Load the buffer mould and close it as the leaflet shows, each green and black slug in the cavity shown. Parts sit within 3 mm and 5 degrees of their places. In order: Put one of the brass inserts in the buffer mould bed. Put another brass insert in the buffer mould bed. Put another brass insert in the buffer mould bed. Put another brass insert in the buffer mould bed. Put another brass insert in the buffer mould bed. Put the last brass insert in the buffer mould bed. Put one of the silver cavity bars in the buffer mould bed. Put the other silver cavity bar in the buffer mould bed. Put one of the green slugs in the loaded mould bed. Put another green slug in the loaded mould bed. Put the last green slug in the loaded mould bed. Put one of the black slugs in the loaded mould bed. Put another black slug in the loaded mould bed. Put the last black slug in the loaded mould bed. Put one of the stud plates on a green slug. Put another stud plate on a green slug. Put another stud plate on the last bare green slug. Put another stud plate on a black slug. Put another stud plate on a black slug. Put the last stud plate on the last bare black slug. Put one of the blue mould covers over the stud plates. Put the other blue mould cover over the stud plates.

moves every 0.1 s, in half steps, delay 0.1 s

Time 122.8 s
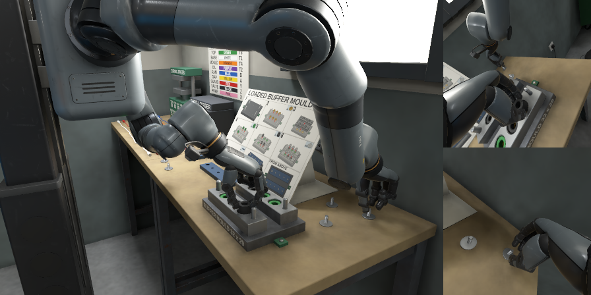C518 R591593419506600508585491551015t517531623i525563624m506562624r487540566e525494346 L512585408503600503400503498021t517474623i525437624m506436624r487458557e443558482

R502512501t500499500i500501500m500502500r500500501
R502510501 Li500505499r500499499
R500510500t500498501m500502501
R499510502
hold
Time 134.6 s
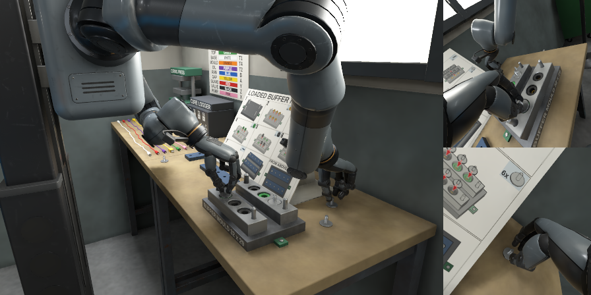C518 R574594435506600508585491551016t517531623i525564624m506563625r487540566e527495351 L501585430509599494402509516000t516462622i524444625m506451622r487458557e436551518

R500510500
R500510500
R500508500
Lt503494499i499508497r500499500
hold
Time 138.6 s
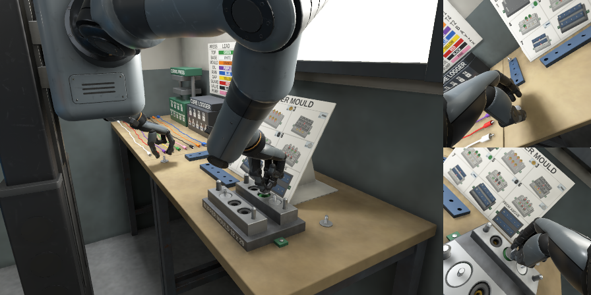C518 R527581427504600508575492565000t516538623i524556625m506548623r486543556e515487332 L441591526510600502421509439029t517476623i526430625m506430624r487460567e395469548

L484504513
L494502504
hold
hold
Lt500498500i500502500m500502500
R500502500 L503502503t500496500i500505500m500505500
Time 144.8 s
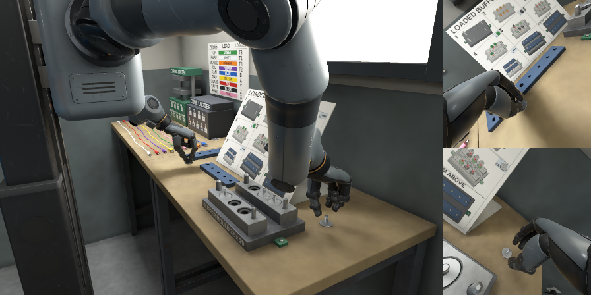C518 R560590411505600507585492551029t517524623i526569625m506570625r487540567e514488330 L472592508509600498401508486000t516459623i524442625m506449623r487458557e404484554

R500500500 L571466423500528500500
L564456423500520500500e559526509
L552458433501514498500
L533468451501508498500
L521478465500504500500
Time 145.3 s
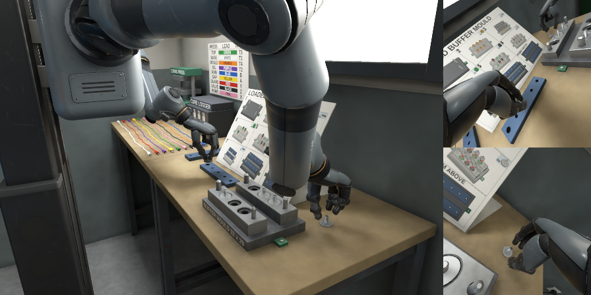C518 R560591411505600508585492551029t517524623i526569625m506570625r487540567e514488330 L489583489508600496401509506000t517459623i524442625m506449623r486458556e418491556

L519480471498502499500e540498502
L519480469498502499500e563482500
Re501500498 L522478463500504500500e596458494
L531476452500504500500e626440483
L538474444502504501500e635442467
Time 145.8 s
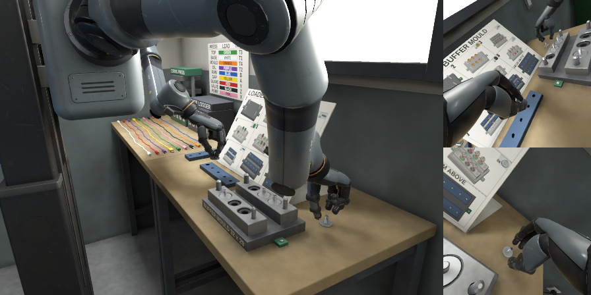C518 R560591411505600507585491551029t517524623i526569625m506570625r487540567e514488330 L494577480509599495401509509000t517459623i524442625m506449623r486458556e439484555

R499502497 L544472431502506501500e622464455
R498500499 L549472418e612484449
L555476410500504500500e605496444
L556480406500504500500e597506434
L555492408500504500500e587512432
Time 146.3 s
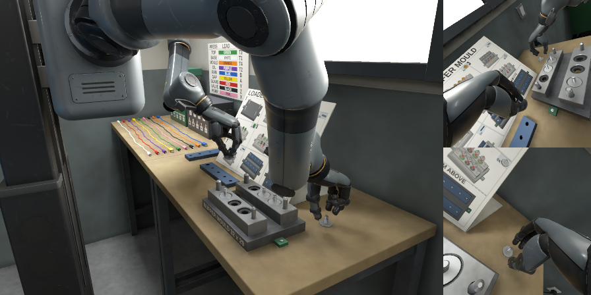C518 R560591411505600507585491551029t517524623i526569625m506570625r487540567e514488330 L507571460508600495401509513000t517459623i524442625m506449623r486458556e469480540

L553510414e577522428
L543530427498502499500e561534436
Re502496505 L530548449e539548453
L518550473i499507498r500499500e521548470
L507540488499502497500e508536486
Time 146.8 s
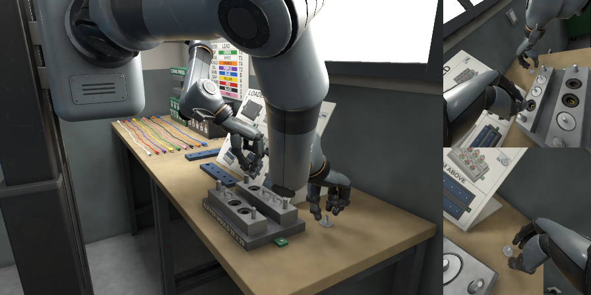C518 R560591411506600508585491551029t517524623i526569625m506570625r487540567e514487331 L519578441507600495401508515000t517459623i524442625m506449623r486458556e483489525

L501526498e502520494
hold
hold
L500500500
hold
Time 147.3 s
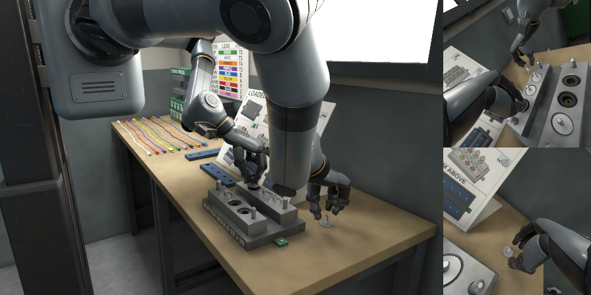C518 R560591411505600508585491551029t517524623i526569625m506570625r487540567e514488331 L519582440508600495402509516000t517460623i524443625m506449623r486457556e483491524

R502500501t500504500i499494500m500495500 L502502501
R505502504 L504502502
R508504506t500504500m500495500 L504504500
R508504506t500501500m500499500 L503506499
R507506505t500504499i500497499m500498499r500500499 L500508500
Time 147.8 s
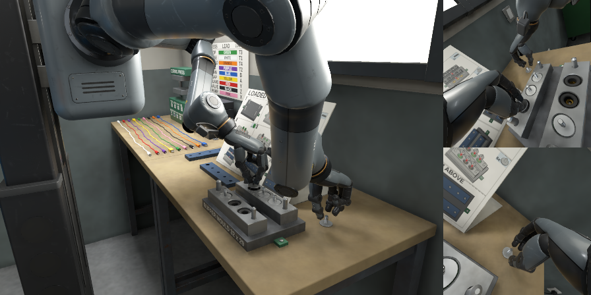C518 R561592412505600507585492551019t517528623i525563625m506564625r487540567e515488332 L520583440509600495402509516000t517460623i524443625m506449623r486457556e483492524

R505508504t500499500i500500499m500499500r500501500 L498508499
R504508502t500502499i500499499m500498499 L498506499
R502508501t500505499i500498500m500497499r500500498
R502510501t501509498i500496499m500496498r500500497
R501510503m500497499 L500500500
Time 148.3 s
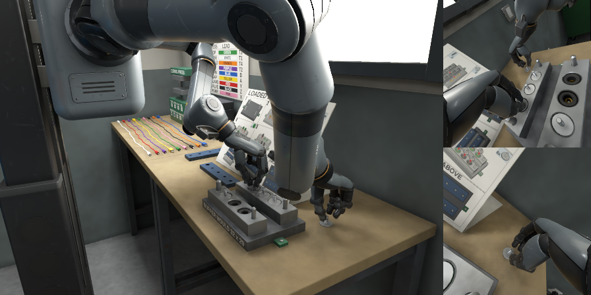C518 R562594412505600507585492551011t517534622i525560624m506561623r487540565e516490333 L520585440508600495402509516000t517460623i524443625m506449623r486457556e483493524

R501510503t500496502i500503501m500503502r500500502
R502510501m500504502
R500508500t499494502 Li499508497
Rm500501500
hold
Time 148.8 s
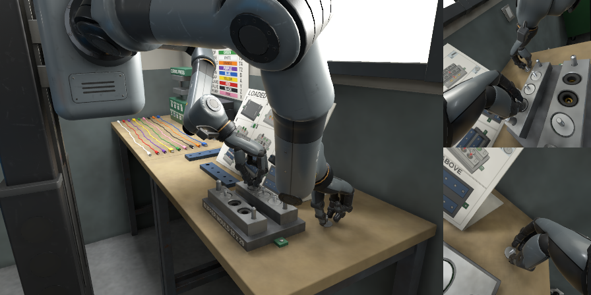C518 R563596413505600507585492551017t517530624i525563625m506564625r487540566e516492333 L520585440508600495402509516000t517460623i524443625m506449623r486457556e483493524

hold
R498500499t500506500i499495500m500495500 L500500500t501496499i500504499m500501500
R499502497 L500502500t500499500i500499500m500499500
Rt500506500i499494500m500495500 Lt500501500
Rt500505500i499494500m500495500 Lt500502500i500498500m500498500
Rt500505500i499494500m500495500 Lt500502500i500498500m500497500
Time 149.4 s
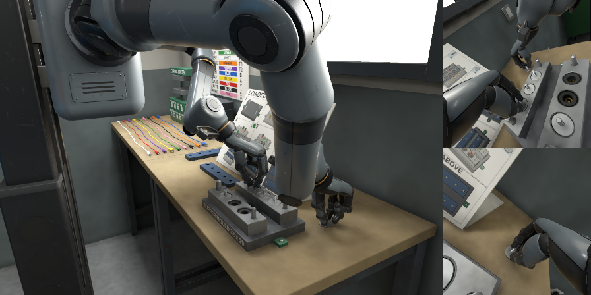C518 R562597413505600508585492551006t517536624i524558625m506559625r487540566e516492333 L520585440508600495402509516000t516461623i525441625m506449623r486457556e483493524

Rt500500499i500498500m500495500 L500498500t500503500i500497500m500497500
Rt500502499i500496499m500499500 L500486500t500509500i501493500m500489501r500502504
Rt501507498i500494498m500499499r500500499 L499470502t500513500i501490500m500485501r500503506
Rt502511497i499493498m500498498r500500497 L497450512500498500500i501493500m500487501r500502507e495458513
R498498499t502513496i499493497m500497498 L496436526500496500500r500501506
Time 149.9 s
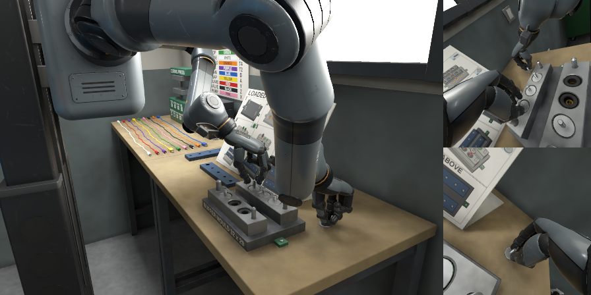C518 R563597412505600508585492551001t516537624i524555626m506554624r487540566e516492333 L520581440508600495402509516021t516471623i525432625m506435624r487459561e483489526

R497488501i499492497r500500497 L493438553500492500500m500497501r500500504
R499474502i499491497r500500497 L489454580500486500500e447452560
R497452503500498500500t503510497 L485476600500482500500r500500501e435462564
R490434502500496500500t503509497r500500497 L485494609502482501500r500500501
R477422503500488500500t503508498r500500497 L484506612502482501500
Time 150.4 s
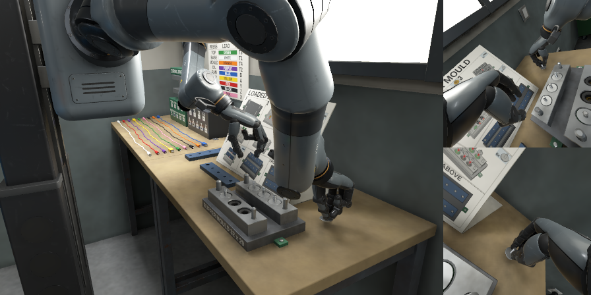C518 R562589413505600508585491552000t515540623i524556626m506552623r487540561e514486331 L517569459509599496401509504028t516475623i526431625m506431625r487460566e468478541

R458422507500476500500t503504499i499492497m500501501 L484514612500482500500e412494555
R439438512500464500500i499493497r500501498 L482518612500482500500e414488545
R422460515500456500500t503506498 L480514611502482501500e411492537
R411478517500450500500t502508498i499493498r500502499 L476512609502482501500e396504537
R406488517500446500500t502509497m500499499 L472508610500482500500
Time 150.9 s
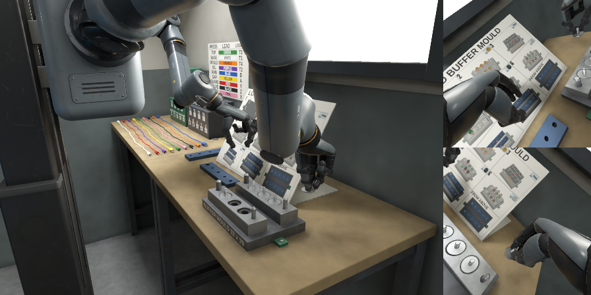C518 R547573416504600509566491574000t516538624i524556625m506552624r487541558e505476324 L512572489509600498401509488028t516476623i526431625m506431625r487460567e442477553

R403498514499448502500t502510497i499491497r500501499 L466502609500484500500
R403506510499448502500t503510497m500498499 L462496608500486500500
R406512502501448503500i499490496 L455488603500486500500
R410516497501448503500 L451484603502486501500
R420524495499452502500 L454482602500486500500
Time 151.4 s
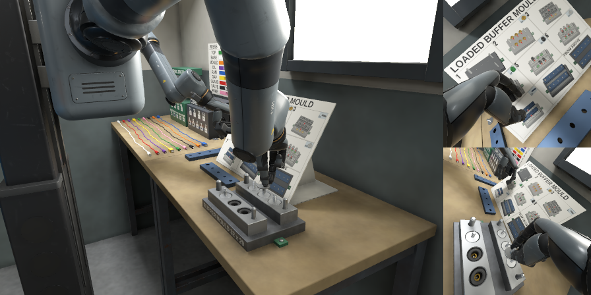C518 R521574418499600509524491597000t516539623i524556626m506551623r486543557e503474323 L502571518510600499404509474028t516476623i526431625m506431625r487460567e412472554

R435530495500460500500 L462486603500486500500
R460532497500476500500 L484494608500484500500
R483528499499490502500t503509497i499492497m500501500 L508504607500482500500
R497516501t503505499i499493498m500502501 L533516603499482502500
Rt503504499i499494498r500500501 L554528594499484502500
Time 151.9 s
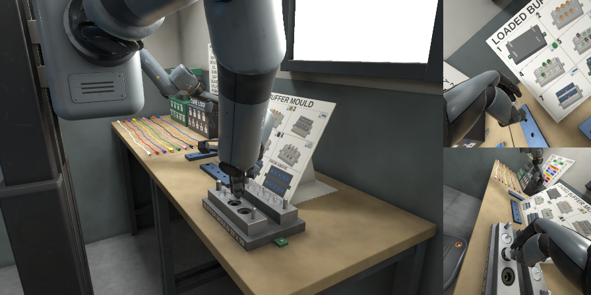C518 R509581418497600508499492600000t516539623i524556626m506551623r486543557e506478324 L497570546510600500409509460028t516476623i526431625m506431625r487460567e402470551

Rr500499502 L561542582500486500500
L557558571503486499500
Rm500501500r500499502 L542570554503488499500
L529576534500492500500
L515562515
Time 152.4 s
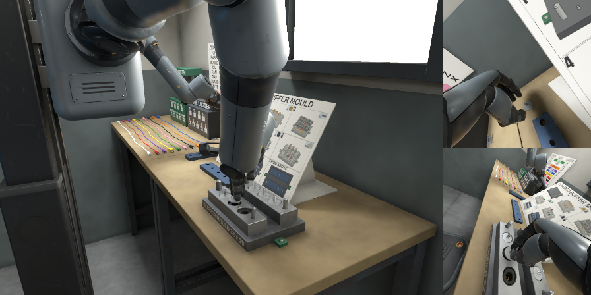C518 R509581418496600508499492600000t517537624i524556626m506553624r487542559e506478324 L511584566509600501414509450028t516476623i526431625m506431625r487460567e421479556

L505542504
L500518500
hold
L500500500
hold
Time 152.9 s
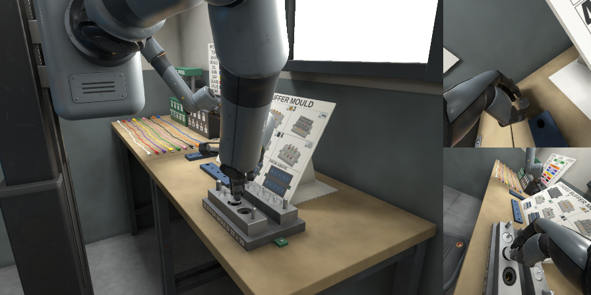C518 R509581418496600508499492600001t517537624i524556626m506553624r487541560e506478324 L512592567509600501414508449028t516476623i526431625m506431625r487460567e423484556

Lt501498500i500504500m500503500
R499502502 L504500502t501496500i499506500m500505500
R498506504 L507500505m500505500
R498508504 L508502508t500496501
R499508502 L508504508t500499500i500502499
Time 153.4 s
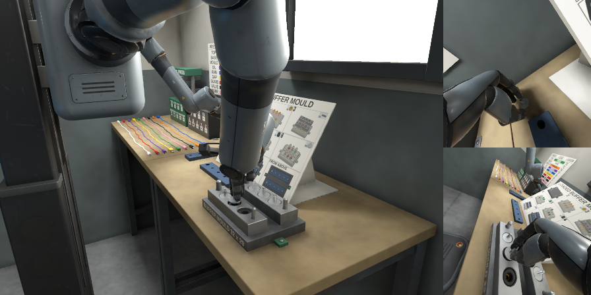C518 R509582418496600508499492600001t517537624i524556626m506553624r487541560e507479325 L513592568509600501414509449020t517472623i525436625m506435625r487460567e424484556

R500508500 L507504505t500495499i500503499m500504499r500500498
R500508500 L507504505t500499500i500499500m500501500r500501500
L505506504r500500501
R500502500 L503508503r500500501
L503510503m500499500
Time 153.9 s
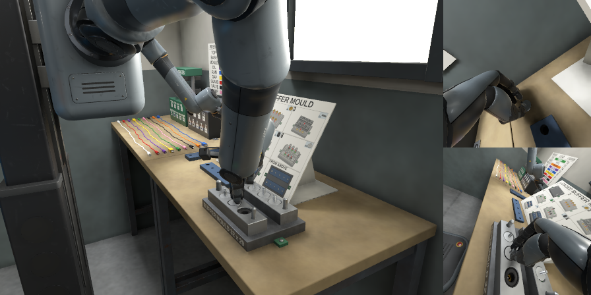C518 R509584418496600508499492600001t517537624i524556626m506553624r487541560e507481325 L514593569509600501414508449016t517470624i525437625m506437625r487460567e426486556

L503510503
L503510503
L501508503
L500510500
L500510500
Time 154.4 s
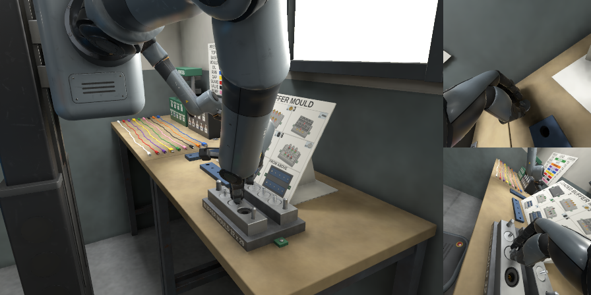C518 R509584418496600508499492600001t517537624i524556626m506553624r487541560e507481324 L515596570509600501414509449017t517470624i525436625m506437625r487460567e427488556

hold
hold
L500500500
hold
Rt501504499i500496499 Lt500496500i500503500m500503500
Rt500501500i500498500 L500500500t500494500i500505500m500505500
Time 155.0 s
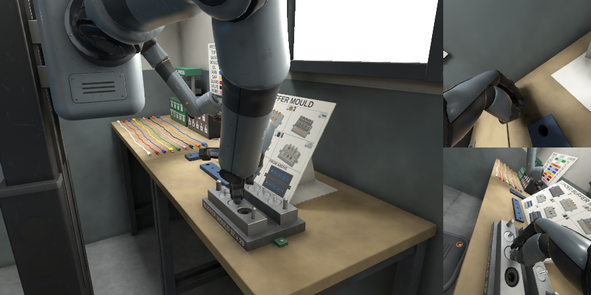C518 R509584418496600508499492600001t517537624i524556626m506553624r487541560e507481324 L515597570509600501414509449016t517469624i525437625m506437625r487460567e427489556

R500502500t500499500i500501500 L500502500m500505500
Rt500499500m500502500 Lt500495500i499505500m500505500
Rt500498500i500503500m500503500 Lt500495500i500505500m500505500
Rt500497500i500503500m500504500 Lt500495500i499505500m500505500
R500498500t500495499i501507499m500506500r500500501 Lt500499500i500501500m500505500
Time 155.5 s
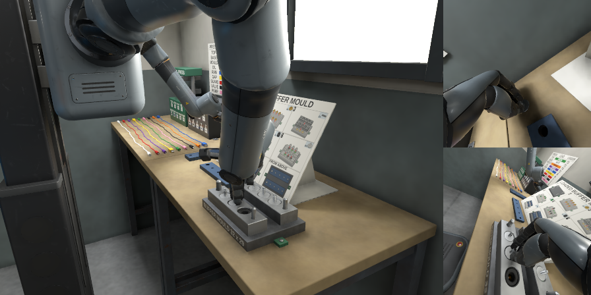C518 R509584418496600508499492600006t516535624i524558626m506556623r487541560e507481324 L515598570509600501414509449002t517463624i524443625m506445625r487460567e427489556

R500488500t500490500i501512500m500511501r500499504 L500500500t500496498i500503499m500501499
R500478500t500486500i501513499m500516501r500499505 Lt501492497i500505498m500501498r500500498
R509470495500504500500t500483500i501515500m500518501r500499505 Lt501489496i499507497m500502498r500500497
R521466487500512500500t500482499i502516499m500519500 L500498500t502490497r500500497
R543474474498526499500t500487500r500500502 L500486500r500500497
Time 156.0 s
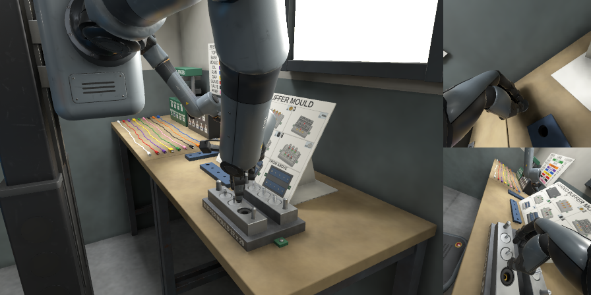C518 R511578417497600509503491600046t516516624i526578625m506578625r487540566e504475323 L515598570509600501414508449000t516460623i524443625m506449623r487460564e427489556

R564484461496540498500m500507500 L499470497r500500497
R574484446494548500500 L497446492i499508497r500500497
R572480435494554500500i500501500 L490426487500504500500r500500497
R564468429494556498500 L477416471500510500500
R551462424494556500500 L463420454500516500500r500499497
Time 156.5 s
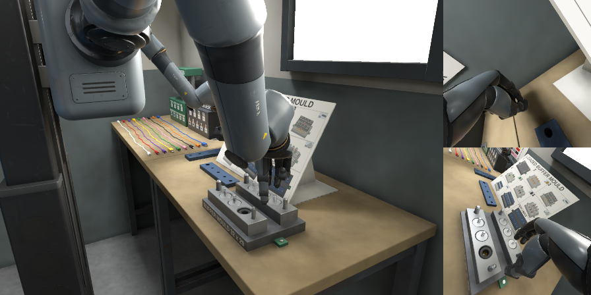C518 R529572403500600505546495589061t516508624i527585624m506585625r487540566e490469316 L513583567509600501413509452000t516460623i524443625m506449623r487460560e420478556

R549462423493554501500 L449440436500522500500
R553468424493554501500e443482487 L439464423500528500500
R554476433496550500500e467482497 L441484413500530500500r500499499
R552484443496542500500e481490499 L447496409500530500500
R538494461497530501500 L463502400499528502500
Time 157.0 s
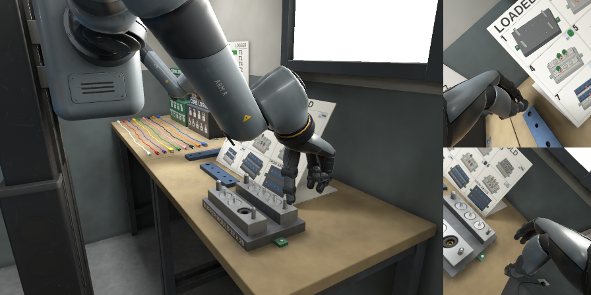C518 R543565384500600501581500558061t516508624i527585624m506585625r487540566e476466313 L498573546510599499404510474000t516460623i524443625m506449623r487458557e403471552

R522502479498518499500 L481504395499524502500
R508504490 L503504393499520502500
R503502497 L524502395500516500500e554514516
R500500500500500500500 L542502398498512499500
L553500403498508499500
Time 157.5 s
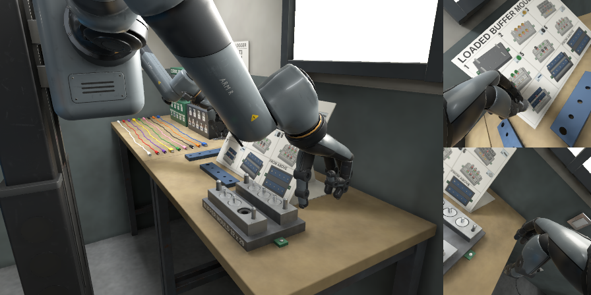C518 R545565381500600500586500551061t516508624i527585624m506585625r487540566e476466313 L501573518510600497401509491000t516460623i524443625m506449623r487458557e412473555

L552500405499506502500
L549498401500506500500e605522502
R500500500 L544496399500508500500e604522493
L536496396500510500500t504491497r500499499e601522486
L526496394498510499500e596524477
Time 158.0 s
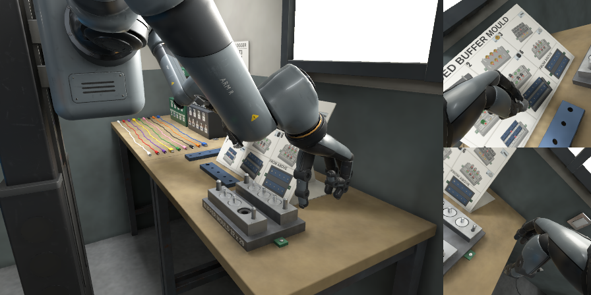C518 R546565381500600500586500551061t516508624i527585624m506585625r487540566e476466313 L513573491508600497400508498000t516460623i524443625m506449623r486458557e440480554

L518496393499510497500e595524468
L513494391501512498500e593522465
L506494390500514500500e587524458
L500494390500514500500e583524452
L498492391498514499500e582522443
